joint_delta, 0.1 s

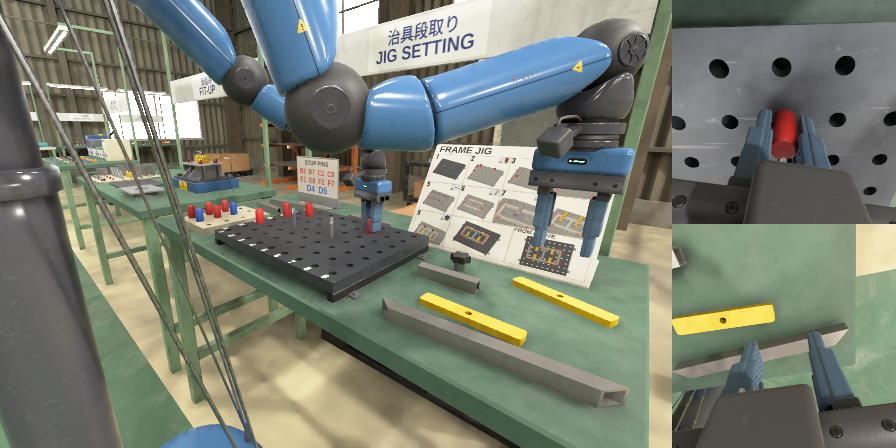R joints 42 12 95 0 -107 -42, 396 -500 162, 0 0 -100, 0 -100 0, 42. L joints -31 37 38 0 -75 19, 541 -67 62, 0 0 -100, -21 -98 0, 23. Torso joints 831. Base. Camera -103 -557 306, 69 66 -29, 69 -72 0

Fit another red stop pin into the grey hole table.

R500500500500500500501 L501499501500501499517 B500500500
